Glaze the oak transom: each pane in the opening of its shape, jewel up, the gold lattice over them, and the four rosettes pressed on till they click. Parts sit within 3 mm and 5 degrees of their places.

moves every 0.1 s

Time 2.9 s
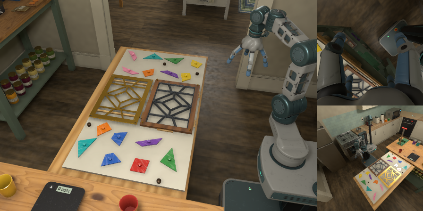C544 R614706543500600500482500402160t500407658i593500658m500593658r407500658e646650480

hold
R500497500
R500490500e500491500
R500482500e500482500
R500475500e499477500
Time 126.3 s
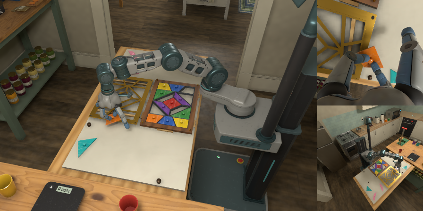C544 R443741482499600501432500427012t500485656i607500651m500515657r392500651e510669500

R547498529500509499500i493500504r505500503
R548499530499509499500i493500504r501500500
R547500530499509499500i493500503r502500501
R547500530500509499500r503500501
R546499529500509499500r504500502
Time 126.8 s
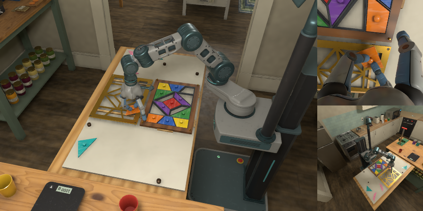C544 R468741498499600501421500439012t500485656i598500655m500515657r397500653e532654516

R546499529500509499500
R546500530499509499500r504500502
R547500530499509499500
R547499530500509499500
R546499529500509499500
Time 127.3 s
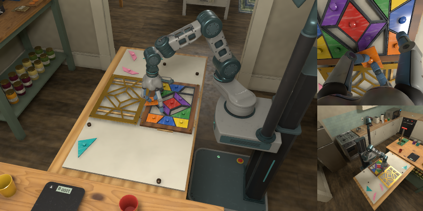C544 R492741513499600500412499453012t500485656i597500656m500515657r401500655e554644527

R545500529500510499500
R546500530500509499500
R546499530500509499500
R546499529500509499500
R546500529500509498500
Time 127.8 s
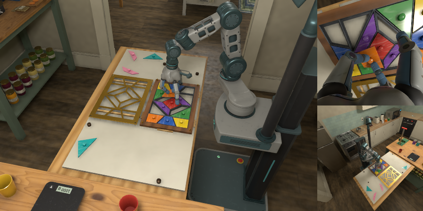C544 R514741527499600500405499467012t500485656i597500656m500515657r402500656e576638535

R546500529500509499500
R545500529500509499500
R542502527500509499500
R536506524500508499500
R525510516500505499500
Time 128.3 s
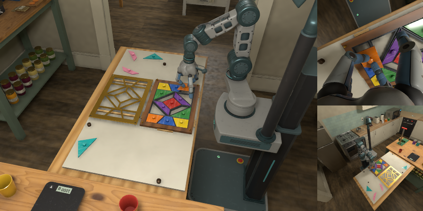C544 R538743542500600500401500484012t500485656i597500656m500515657r402500656e596636539

R515512509500503499500
R505509503
hold
R500500500
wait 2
R499502501
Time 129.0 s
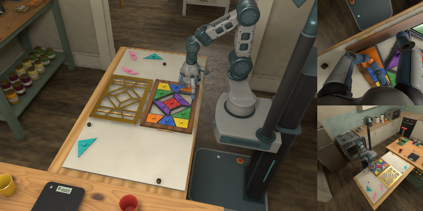C544 R541746544500600500401500485012t500485656i597500656m500515657r402500656e597636539

R499505502501499500500
R499507501
R500507500
R500507500
R500506500t500505498m500493497r501500500
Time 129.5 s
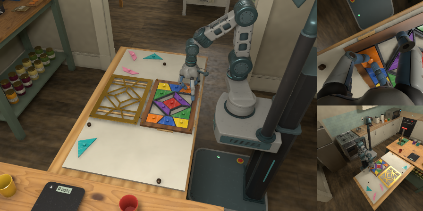C544 R540749544500600501401500485012t500485656i597500656m500515657r402500656e594636539

R500503500t500502499m500498499
Rt500499500m500501500r499500500
Rt500497500m500503500r499500500
R500500500t500495500m500504500
hold
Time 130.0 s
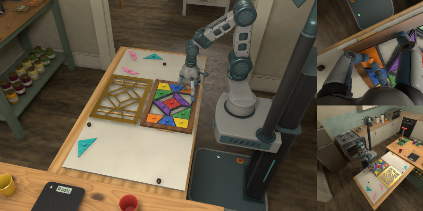C544 R540750544500600501401500485017t500482657i597500656m500518657r401500656e594636539

Ri509500496m500503500r492500495
Ri512500494r488500493
R500499500t500499500i512500494
R500492500i507500496
R499485502i509500494m500501500r492500494
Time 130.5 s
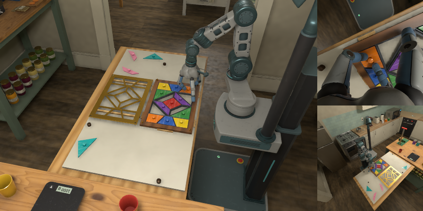C544 R540749544500600501401500485023t500479657i609500650m500521657r390500649e595636539

R493480512500499500500i511500492r490500492
R485480524499498500500t500499501i511500491r489500492
R478487536499497500500i509500493
R474495544500497500500r495500496e476507513
R472499547501497500500i503500497r497500497
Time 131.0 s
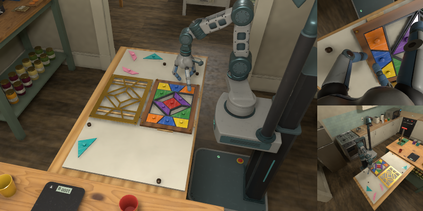C544 R532741558500600499402500481025t500477658i622500640m500522657r378500640e591637542

R472500547501497500500
R472500546501496501500i501500499
R472501546501496501500
R472500547501497501500
R471500547501497500500
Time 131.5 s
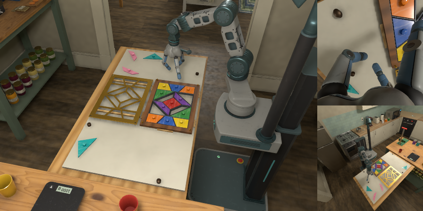C544 R518741583500600499403500474025t500477658i624500638m500522657r376500638e575644553

R471501546501497500500
R471501546501496501500
R471500546501496501500
R471500547501496501500
R471501546501497500500
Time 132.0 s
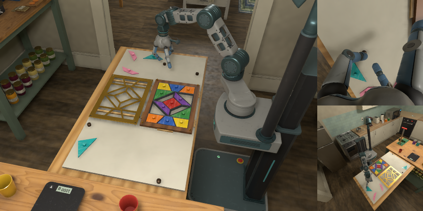C544 R503740608500600499405500468025t500477658i624500638m500522657r376500638e558655566

R471501546501497500500
R472502543501497501500
R476504538502497501500
R483507527
R488508516501499500500
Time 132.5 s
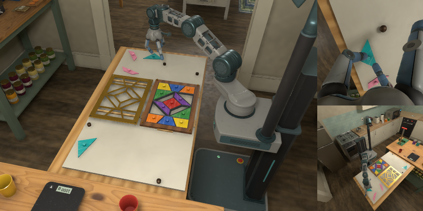C544 R492742628500600500407500463025t500477658i624500638m500522657r376500638e542675577

R493505507
hold
R499500500501500501500
hold
hold
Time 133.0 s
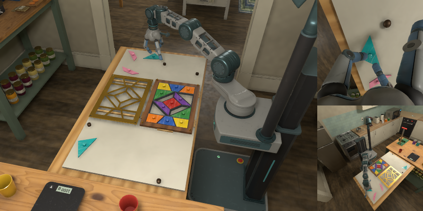C544 R490743630500600500407500463025t500477658i624500638m500522657r376500638e540678578

hold
hold
R500507500
R499515501
R499518501
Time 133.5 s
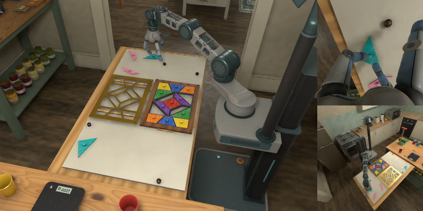C544 R490746630500600500407500463025t500477658i624500638m500522657r376500638e540679578

R499516500
R500512500
R501509500
R500505501
R500503500
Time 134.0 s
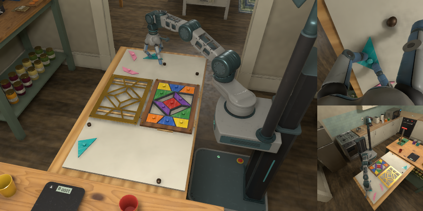C544 R490752630500600500407500463024t500478657i624500638m500522657r376500638e540680579

hold
Rt500504500m500496500
hold
Rt500504500
Rt500504501m500496501
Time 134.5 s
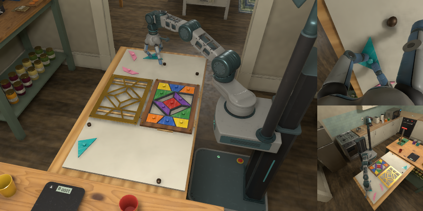C544 R490752631500600501407500463017t500482657i624500638m500518657r376500638e540680579

Rt500504501
Rt500502500m500496500
Rt500502499m500497498
Rt500504497i497500502m500492496r502500502
R500502500t500507496i493500506m500490494r507500506
R499495499e501502501
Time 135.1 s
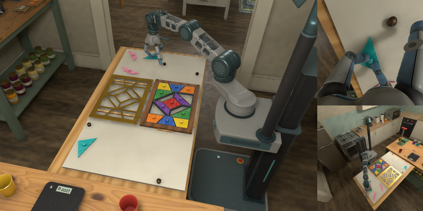C544 R490752631500600500407500463012t500485657i621500641m500516657r378500640e540680579

R500485498i493500505m500490495r507500506
R505475489500504500500i493500505r507500505
R511471477500508500500i493500505r507500505
R517478464500510500500i493500505r507500505
R522489455499512500500i493500505r507500505
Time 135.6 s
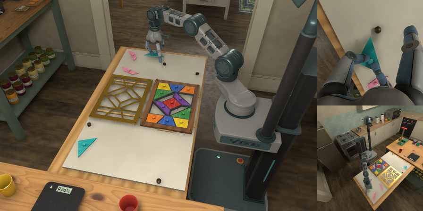C544 R493741622500600501404500472012t500485657i611500648m500516657r389500648e547667574

R524497449499512500500i493500504r507500505
R525499448499512500500i493500504r505500503
R525499448499512499500i493500504r501500500e531474475
R524499449499512499500i493500503r498500499e529478476
R524500449499512500500r501500500
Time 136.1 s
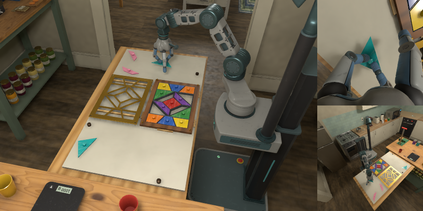C544 R506741595500600501400500494012t500485657i601500654m500516657r394500652e564650559

R524500449499512500500i496500502r503500502
R524500449499512500500r501500501
R524499449498512499500r502500501
R523500449498513499500r500500499
R523500449499513500500r498500499
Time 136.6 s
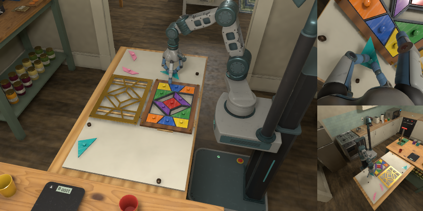C544 R519741568500600501401500516012t500485657i597500656m500516657r396500653e578641547

R524500449499512500500r501500500
R524499449499512499500r503500502
R523499449499512499500r501500500
R523500450499512499500r502500501
R522503453499511499500
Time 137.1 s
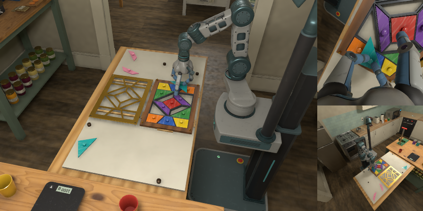C544 R531741542500600501408499538012t500485657i597500656m500516657r397500654e592636539

R519506458499510500500r503500501
R512510470499507500500
R507512483
R502509493499501499500r503500501
hold
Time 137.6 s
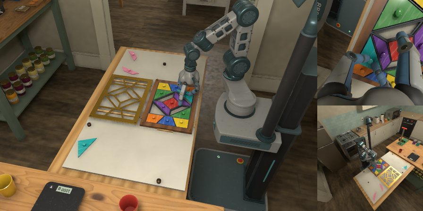C544 R538746529500600501412500548012t500485657i597500656m500516657r401500655e594636537

hold
hold
R500502500
R500505500500499500500
R500507500
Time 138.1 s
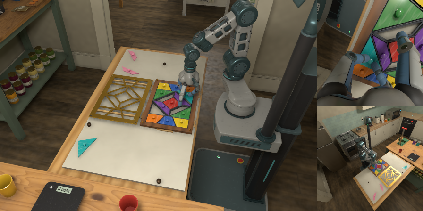C544 R538747528500600500412500548012t500485657i597500656m500516657r402500655e592636537

R500507500e497503497
R500506500e498504497
R501505500t500505498m500493497
R499504500t500502499m500498499
Rt500499500m500501500
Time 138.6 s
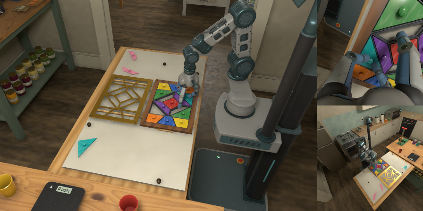C544 R537750529500600500412500547012t500485657i597500656m500516657r402500655e591637536

Rt500497500m500503500
Rt500495500m500505500
Rm500504500
hold
Rt500498500m500502500
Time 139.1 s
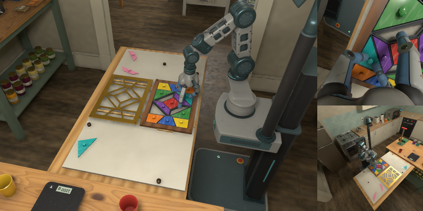C544 R537750529500600500412500547021t500480657i597500656m500520657r402500655e591637536

R500499500m500502500
R500492500
R498484501t500499500i509500495r491500496
R487479509i515500491r483500490
R475480518500500501500t500499501i521500487m500500501r482500489
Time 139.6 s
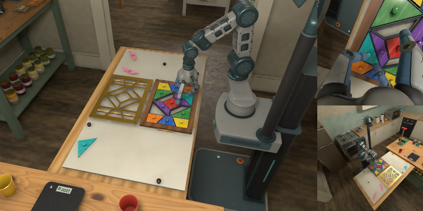C544 R534743531500600500412500547025t500478657i606500651m500522657r392500650e593637537

R464488526501501501500i517500488r485500489
R458495530501501502500i513500490r489500492
R455499532502501502500r492500494
R455500533502501502500i505500496r495500496
R455501533502501502500r497500497
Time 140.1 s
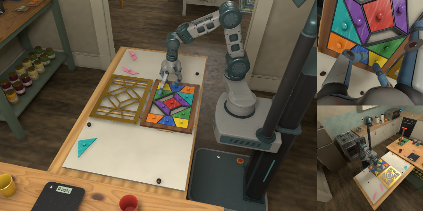C544 R512741547497600502413497549026t500478658i623500639m500522658r377500639e578639540

R454501533502502503500
R455500533
R455500533501501503500e466518513
R454501533502501503500
R455501533502501503500
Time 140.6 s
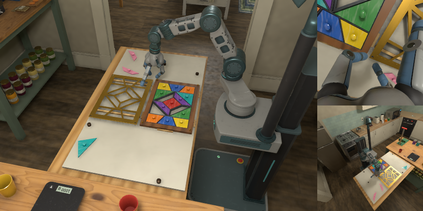C544 R488741565494600504414493550025t500478658i624500638m500522658r376500638e559647546

R454500532502501503500
R454500532502501503500
R455500533502501503500
R454501532502501503500
R454501532502502503500
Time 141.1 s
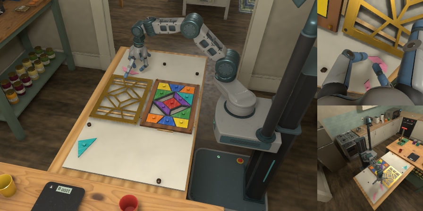C544 R465741582491599506415489552025t500478658i624500638m500522658r376500638e539659552

R455501532
R457501530502501502500
R461503527502501503500
R471505520
R481506513
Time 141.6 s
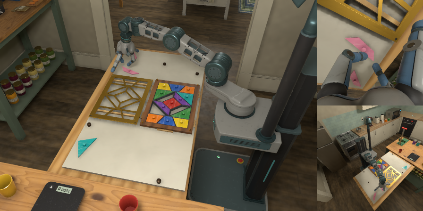C544 R446742596488599507416486553025t500478658i624500638m500522658r376500638e518679556

R490504506
hold
R499500501
hold
hold
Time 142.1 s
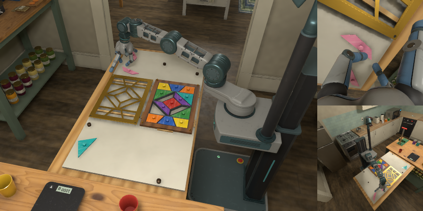C544 R445743597488599508417485553025t500478658i624500638m500522658r376500638e515684556

hold
hold
R500507500
R500513500
R500515500
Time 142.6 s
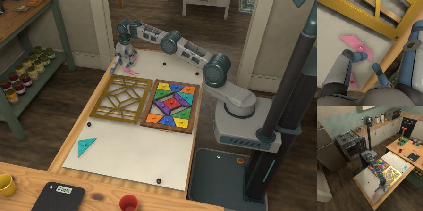C544 R445746597488599508417485553025t500478658i624500638m500522658r376500638e515684556

R500513500
R500509499
R501504500e504501502
R504501498
R507500496
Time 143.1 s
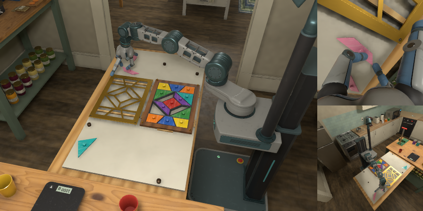C544 R445750596488599508417485553024t500479657i624500638m500522658r376500638e517684557

R508500495t500499500
R508499495
R506493497
R503486498500502500500
R503486497497512499500
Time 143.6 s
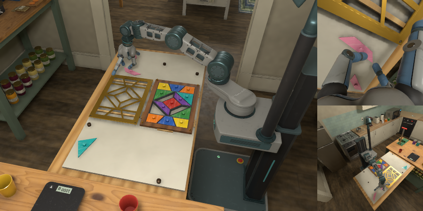C544 R448746594488599508418485556026t500477658i624500638m500522658r376500638e521678557

R505490496495523498500
R507494496494531497500
R508496495494535497500e497504500
R509499494494536496500e498505501
R510499494495535496500e498502501
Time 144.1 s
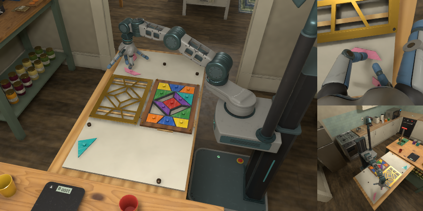C544 R453744592496600502463496593026t500477658i624500638m500522658r376500638e519679556

R510500494497528496500
R510500494498519497500
R507500496499510498500
R503500499499504499500
hold
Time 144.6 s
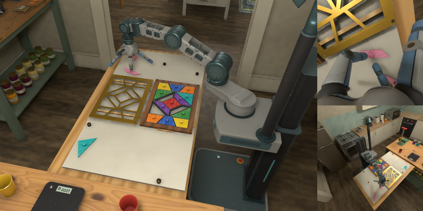C544 R456744589500600500488500599026t500477658i624500638m500522658r376500638e520677556

hold
hold
R498507501
R497514502
R498518501
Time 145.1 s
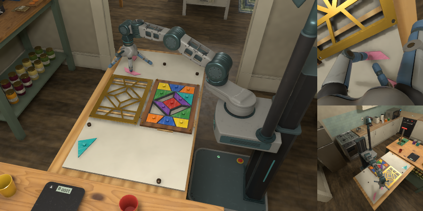C544 R455747590500600500487500599026t500477658i624500638m500522658r376500638e519679556

R500516501
R500512501
R500509500t500505500m500494500
R500505500
Rt500505500
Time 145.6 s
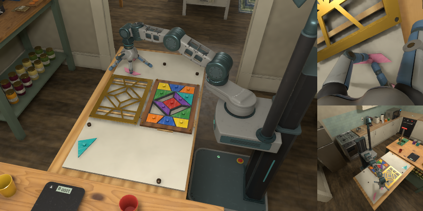C544 R455752590500600500487500599016t500482657i624500638m500517657r376500638e519680557

Rt500505500m500495500
Rt500500501m500495500
Rt500501500m500499500
Rt500503498i499500501m500495497r501500501
R500504499t500507496i496500504m500491495r504500504
R500502499t500507496i493500506m500490494r507500506
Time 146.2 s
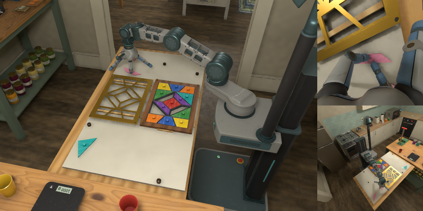C544 R455752590500600500487500599013t500483657i624500639m500515657r376500639e519680557

R500494499t500507497i493500506m500490495r507500506
R502485497500498500500i493500506r507500506
R509474489500492501500i493500505r507500505
R519471479500486500500i493500505r507500505
R528479468500481500500i494500504r506500504e534461490
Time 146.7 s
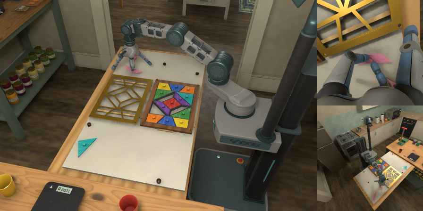C544 R459743586500600500477500597011t500484657i612500648m500515657r388500648e524671555

R535491459500479500500i493500505r507500505e540464488
R539497456499478499500
R539499455499478499500
R538500455499477499500i501500499r499500499
R539500455499477499500
